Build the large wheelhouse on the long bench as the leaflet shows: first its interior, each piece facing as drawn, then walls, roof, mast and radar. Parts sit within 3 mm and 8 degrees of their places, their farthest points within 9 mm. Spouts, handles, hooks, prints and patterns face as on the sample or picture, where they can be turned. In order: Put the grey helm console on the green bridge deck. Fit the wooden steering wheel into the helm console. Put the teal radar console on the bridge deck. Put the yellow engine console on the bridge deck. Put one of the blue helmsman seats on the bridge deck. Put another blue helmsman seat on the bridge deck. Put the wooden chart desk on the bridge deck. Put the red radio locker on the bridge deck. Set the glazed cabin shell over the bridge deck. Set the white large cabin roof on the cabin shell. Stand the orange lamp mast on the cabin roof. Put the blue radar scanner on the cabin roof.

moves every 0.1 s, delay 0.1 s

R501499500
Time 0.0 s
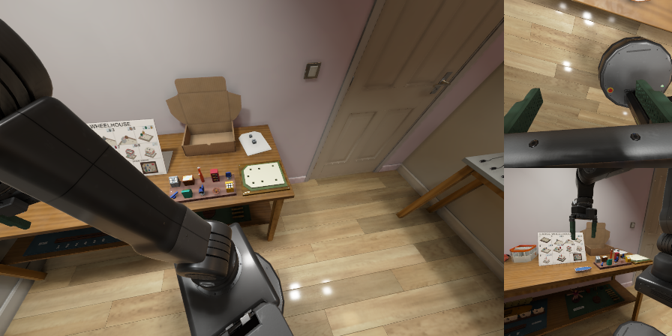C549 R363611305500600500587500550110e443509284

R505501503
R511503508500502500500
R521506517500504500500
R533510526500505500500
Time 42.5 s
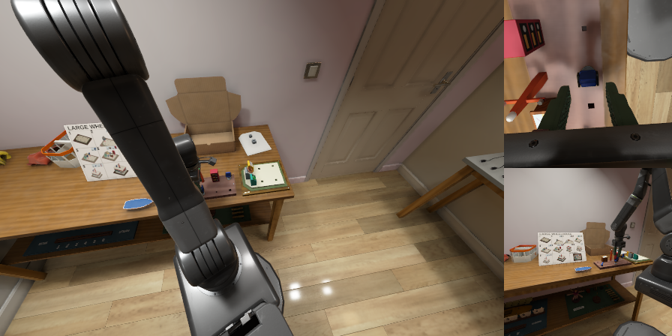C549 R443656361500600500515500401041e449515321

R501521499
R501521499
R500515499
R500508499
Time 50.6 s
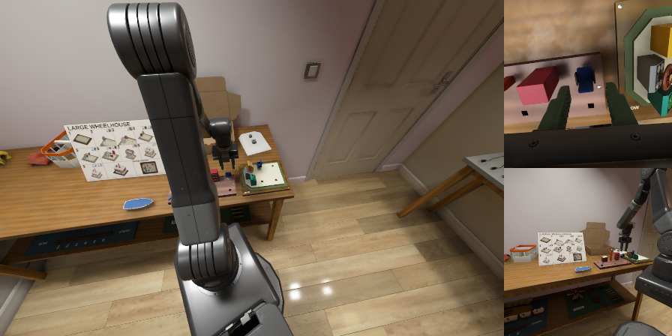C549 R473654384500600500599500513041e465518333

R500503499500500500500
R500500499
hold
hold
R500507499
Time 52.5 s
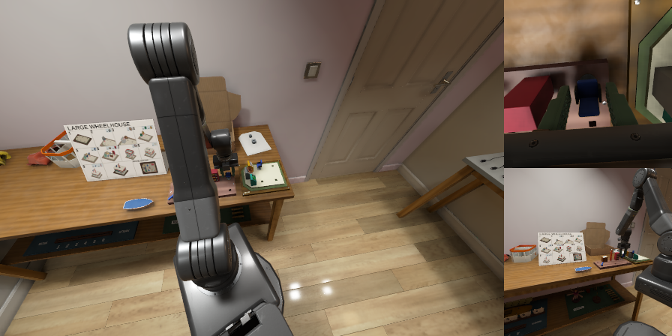C549 R473666384500600500599500514035e463525344

hold
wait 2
R500492499
R500484499
R500478499
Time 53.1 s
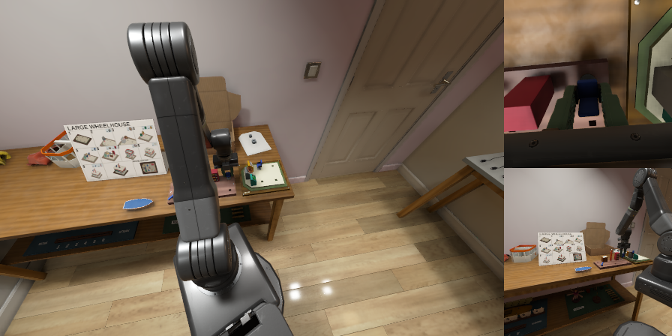C549 R473664384500600500599500514028e463523341

R501476499500498500500
R508473498500491500500
R517472497500483500500
R527476496500472500500
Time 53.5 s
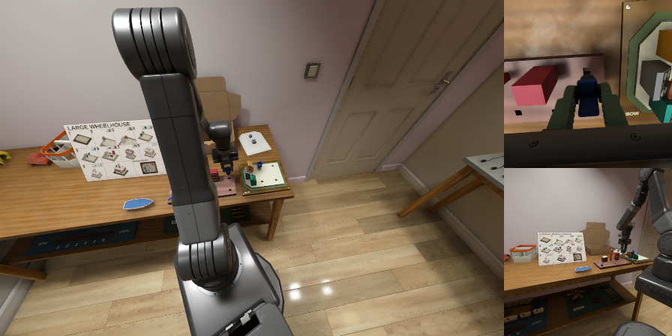C549 R475653384500600500597500524028e467517331

R535481495500463500500
R539484494500460500500
R539485494500459499500
R538486494500459499500
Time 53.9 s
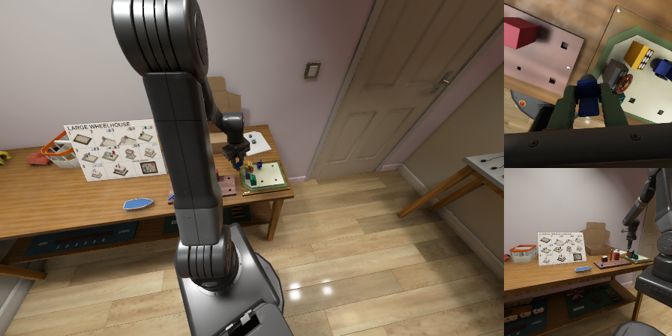C549 R491645382499600500570501572028e475514325

R538488495500459499500
R538493495500459500500
R537500494500460500500
R529522495500468499500
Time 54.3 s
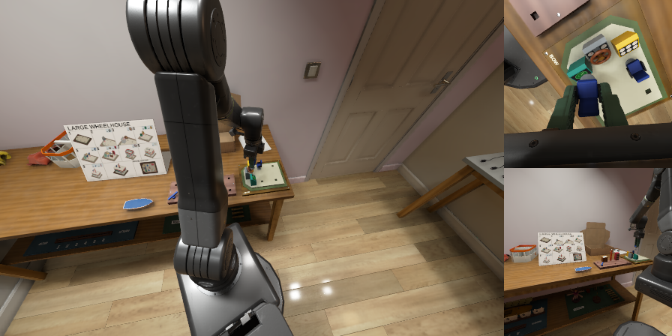C549 R506641380499600500522500598028e480513323

R520542497500478499500
R510543499500488499500
R503533499501495500500
R500520498
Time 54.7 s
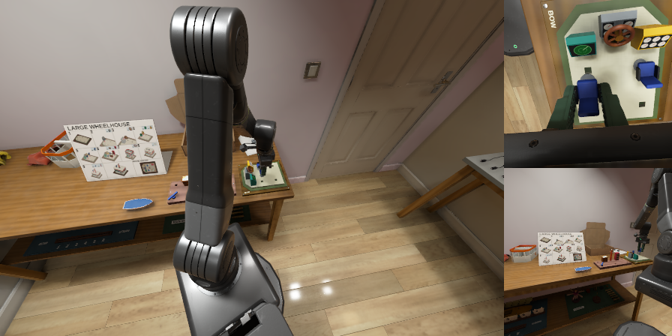C549 R516657378500600499485501599028e488521337

R499510498
R499504499
hold
hold
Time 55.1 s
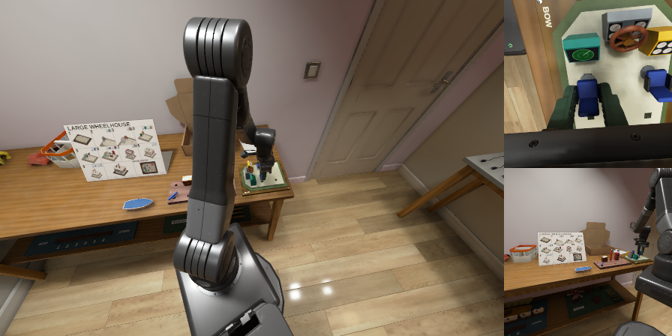C549 R516661378500600500485500599028e488523339

hold
R500503499
R500506499500499499500
R500507500
R499505499500500500500
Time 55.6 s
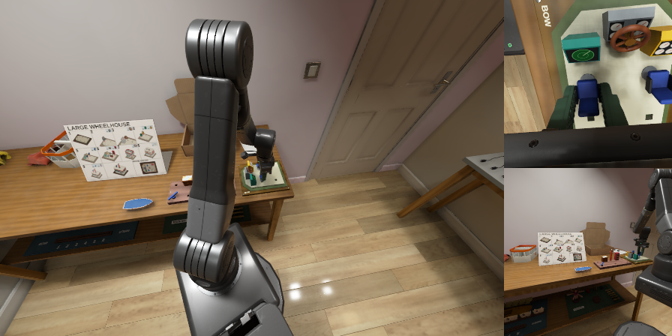C549 R516663378500600500484500599028e489524341

R499506499
R499508499
R499508499
R499507499
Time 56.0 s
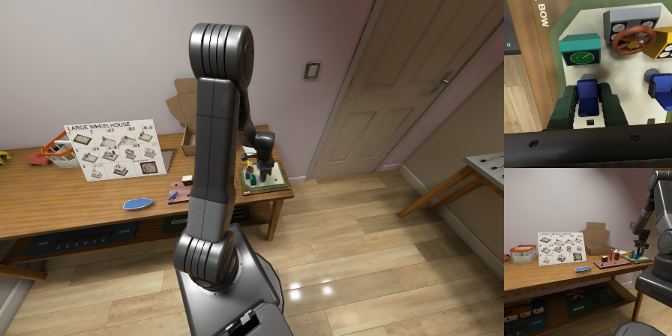C549 R516665379500600500484500599028e489525343

R499508499
hold
hold
R499504499
R499501499500500500510
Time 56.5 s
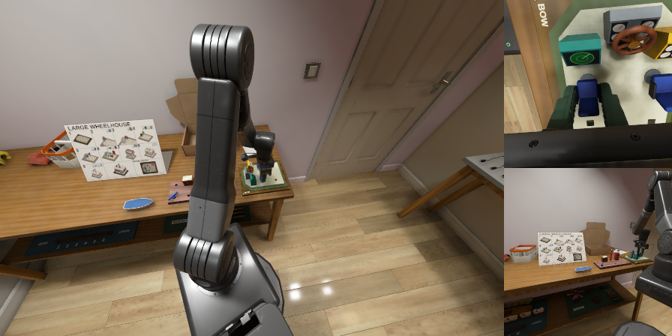C549 R516665379500600500484500599028e489525343

R499500499
hold
hold
R499498499
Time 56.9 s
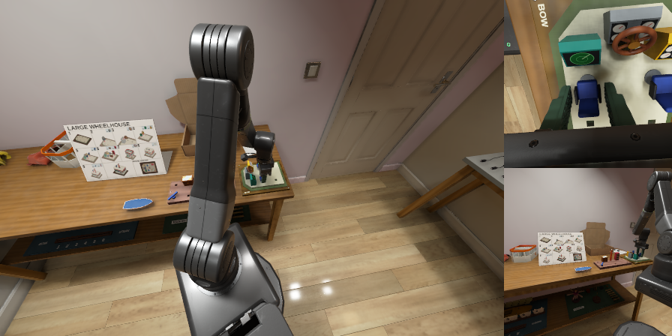C549 R516665378500600500484500599038e489525343

R500490499
R498481499
R490470499
R479464499
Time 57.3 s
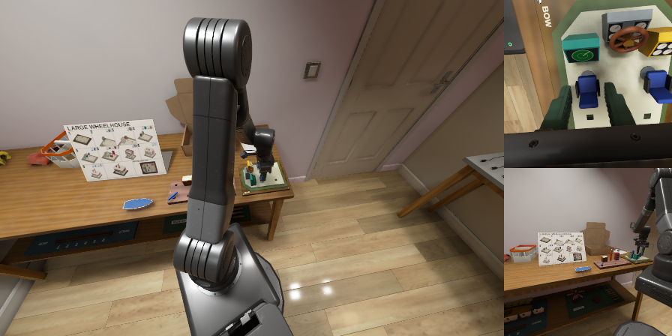C549 R514658378500600500484500599038e486521336

R462469498
R448478498
R441484498
R439487498500500501509
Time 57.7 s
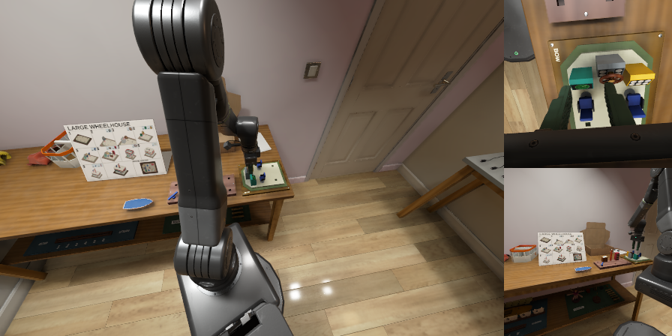C549 R497647378501600500484500599038e478515328

R438488498
R438488497
R438488497
R438488498
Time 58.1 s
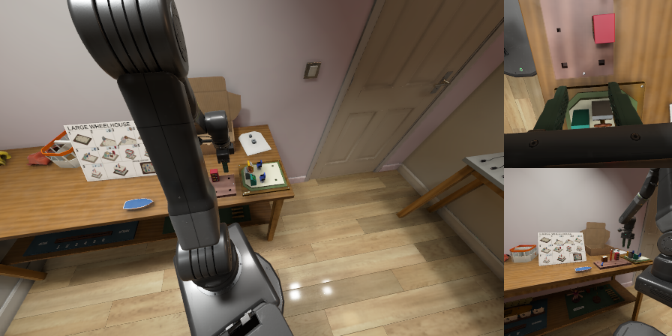C549 R470642378500600500484500599047e466512320

R438488499
R438490499500501501500
R438497498
R442507498
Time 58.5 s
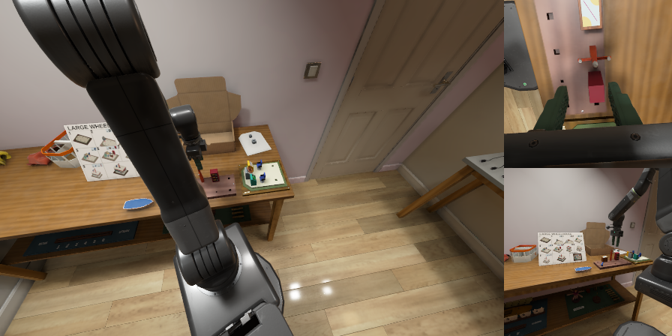C549 R442637377500600500485500599047e457511315

R454525499
R469541499
R483542500
R494533500
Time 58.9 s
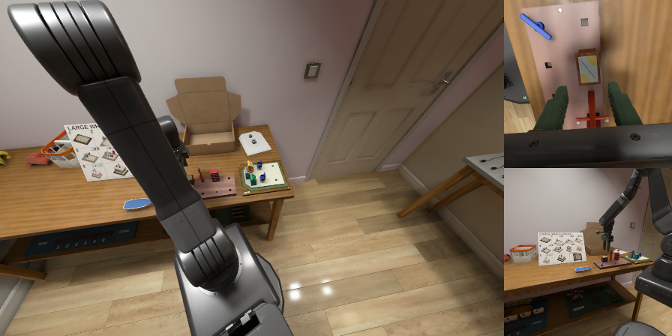C549 R425650377500600500485500599047e445517322

R499520499
R500511499500500500500
R500505499
hold
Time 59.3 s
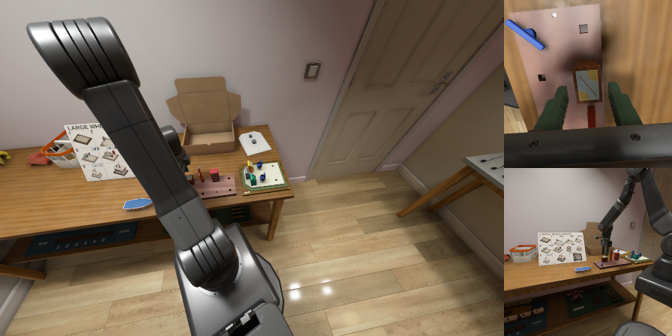C549 R424658377500600500485500599047e439522329

R501499499
hold
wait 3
R502500500
hold
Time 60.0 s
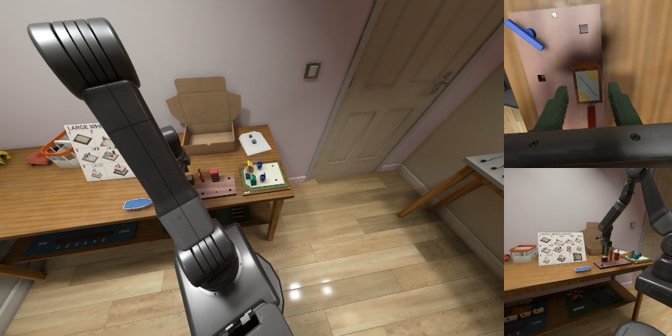C549 R424658377500600500485500599047e439522329

hold
hold
R500504499
R500510499
R501513499
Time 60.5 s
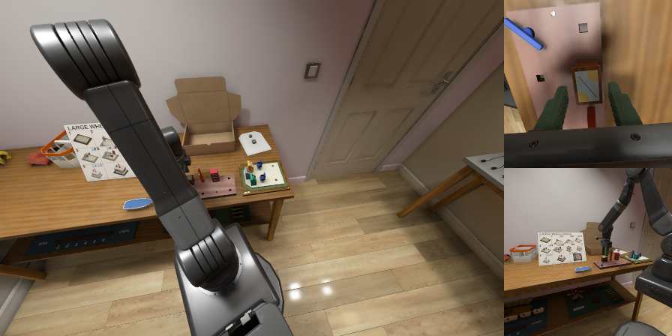C549 R424661377500600500485500599047e438523330

R501513499
R501510499
R500505500
hold
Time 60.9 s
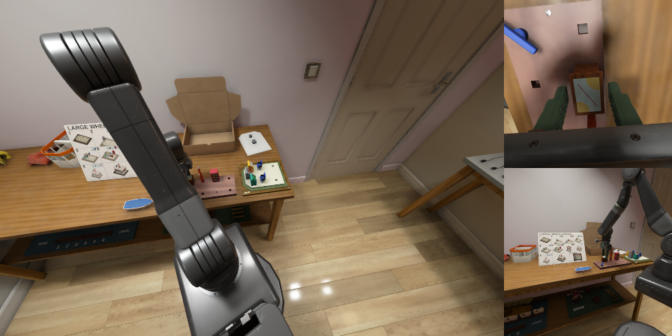C549 R424665377500600500485500599047e436526333

R500500499
R501500499500500500460
R501500499500500500460
R500499500500500500460
R500499499
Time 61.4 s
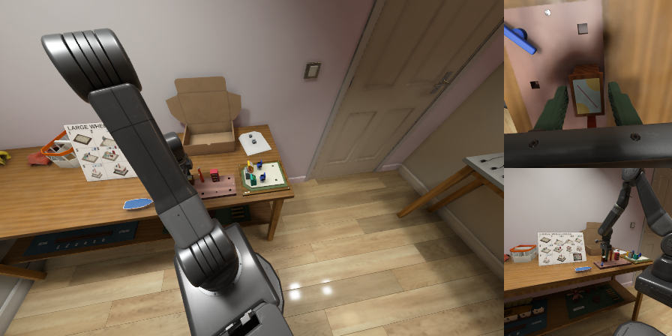C549 R424665377500600500485500599047e436526333

R501499499500500500462
hold
hold
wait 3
R500492499
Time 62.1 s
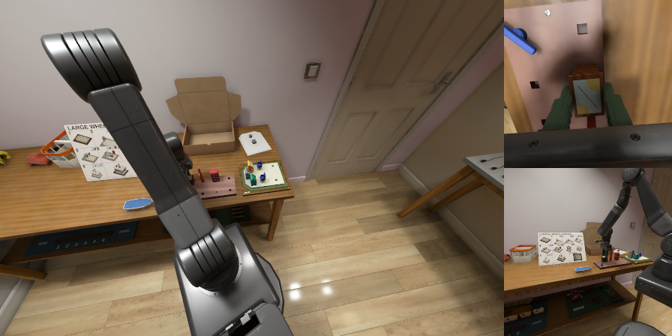C549 R424665377500600500485500599034e436526333

R500485499
R501479499
R501475500
R501467500
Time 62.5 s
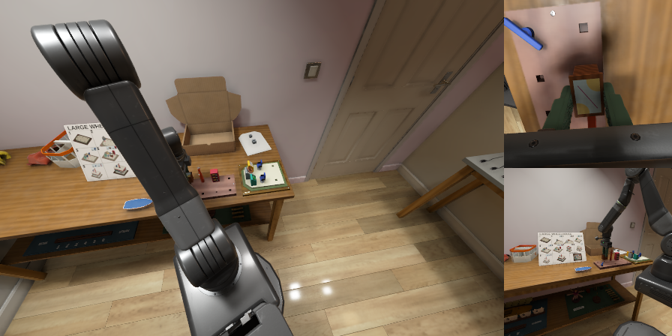C549 R424658377500600500485500599034e438523330

R504459499
R512452499500500501500
R523449499
R539460500499500501500
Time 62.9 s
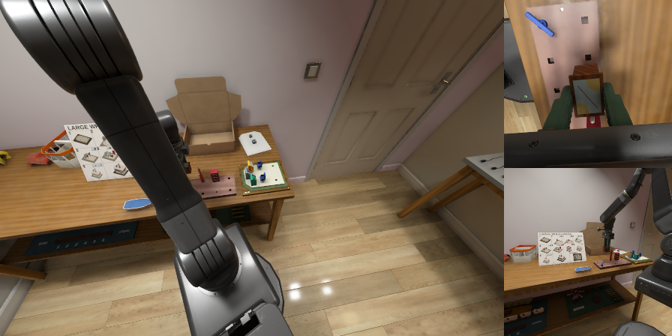C549 R428639377499600500485500599034e448515319

R552476501
R558490502500500500500
R561498502
R562503502
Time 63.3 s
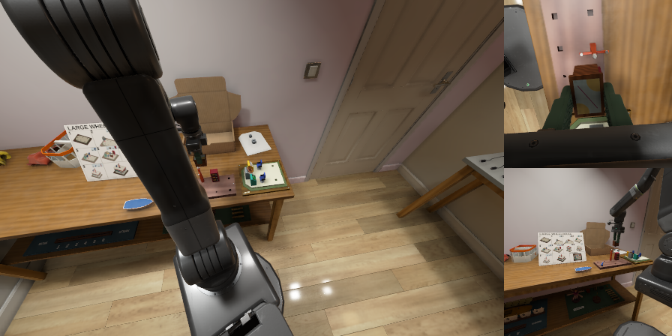C549 R451630378498600499485500599034e461509310

R562505502
R561507502
R561509503
R561510503500500498500
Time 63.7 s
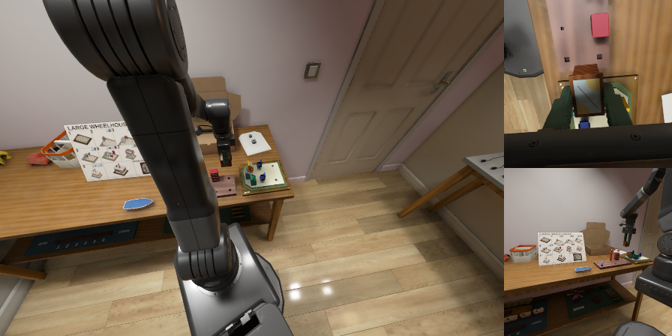C549 R481632379498600499485500599034e471510313

R561510503
R561511502
R561513503501500498500
R560517503
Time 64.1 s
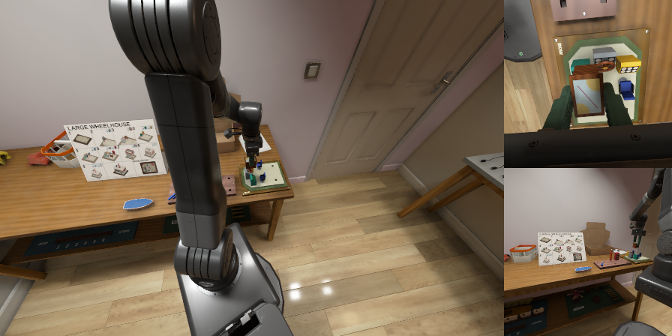C549 R508637380499600500485500599034e480513321

R557521503
R551530502
R541538501
R526538501
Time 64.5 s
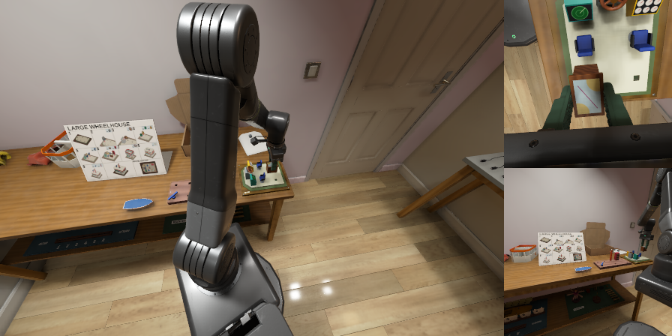C549 R528647380499600500485500599034e490518330

R512532500
R503521500
R500511499
R500504499
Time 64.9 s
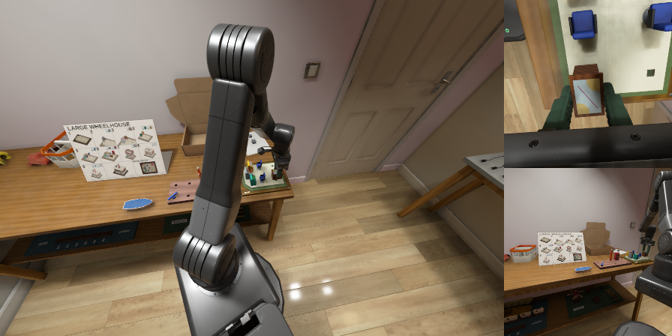C549 R533660381500600500485500599034e498525340

R500501499
hold
R499500499
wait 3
R498499499
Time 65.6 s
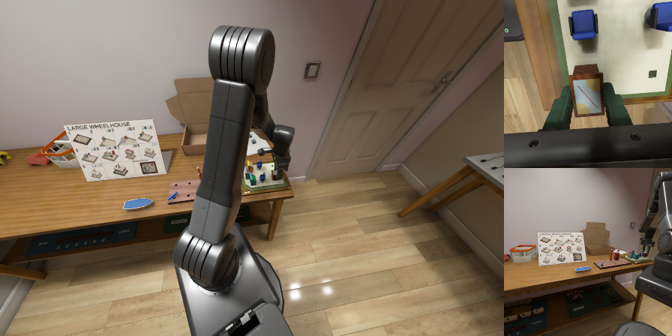C549 R534660381500600500485500599034e498526340

hold
hold
hold
R500503500501500500500
R500506500502500501500
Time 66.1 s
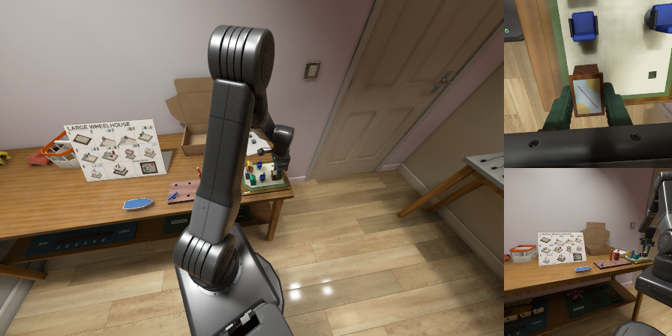C549 R533660381500600500485500599034e498526341

R500507499
R500505499
R499506499
R499508499
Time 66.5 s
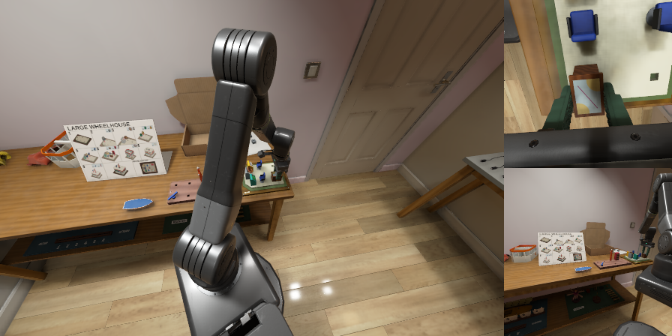C549 R533663381499600502485498599034e499527342

R499508499
R499507499
hold
hold
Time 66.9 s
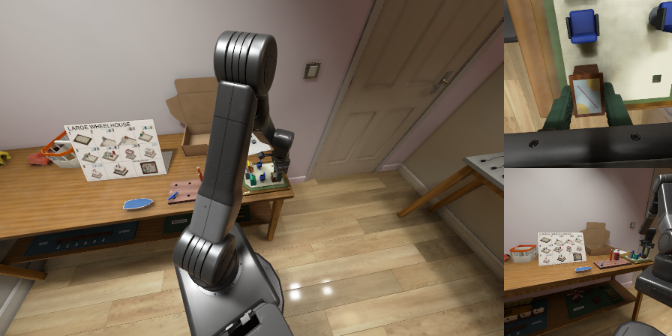C549 R534665381500600502485498599034e500528343

R499504499
R499501499500500500510
hold
R499500499
hold
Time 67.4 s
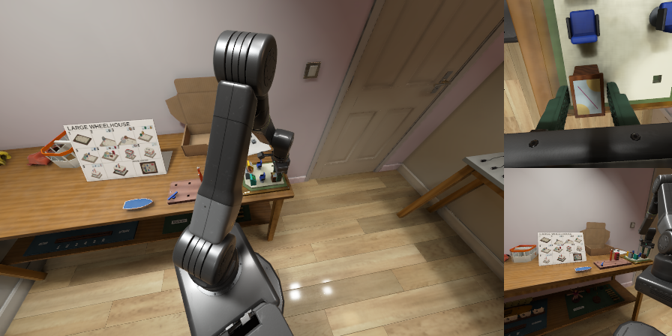C549 R533665381499600502485498599044e499528343

R499497500
R500491500
R498482499500501500500
R488471499500507500500
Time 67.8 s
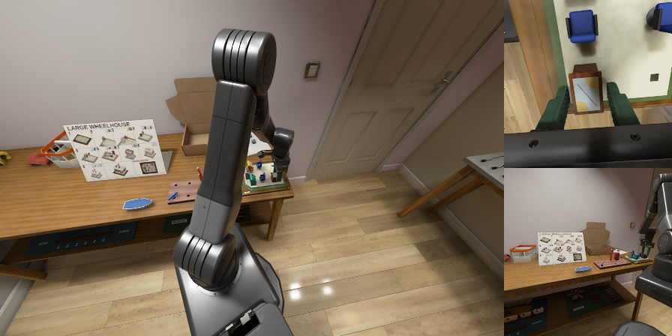C549 R533662381500600502485498599044e499527342

R474465499500514500500
R458473499500523500500
R446486500499531501500
R440493501499535501500
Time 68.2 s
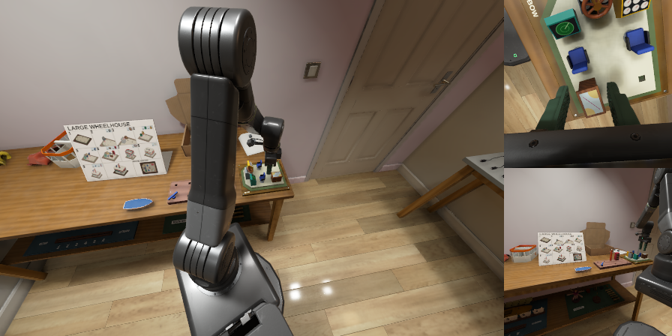C549 R516650381500600501519499598044e486518332

R438496500499536501503
R438497499500536501500
R438497499500537501500
R438497500500537501500
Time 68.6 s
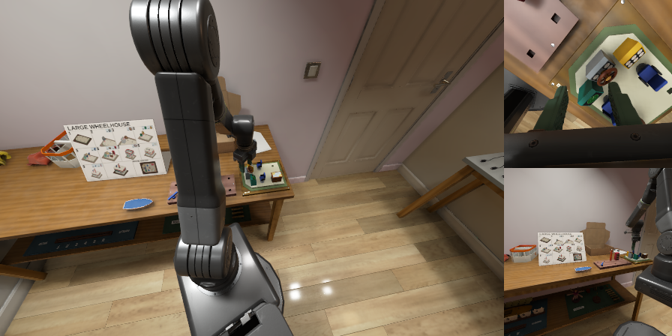C549 R492648381500600501563499578047e476516329

R438498500499536501500
R441499500499534501500
R447502500500530501500
R461508499500523501500
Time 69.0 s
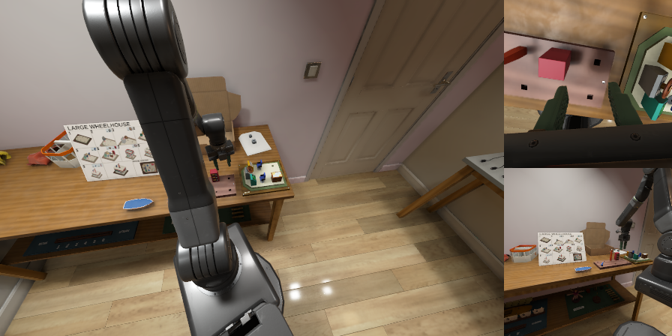C549 R466647382500600500594500535047e464515326

R474512499500516501500
R487511500500508501500
R495508500
R499504500500501500500
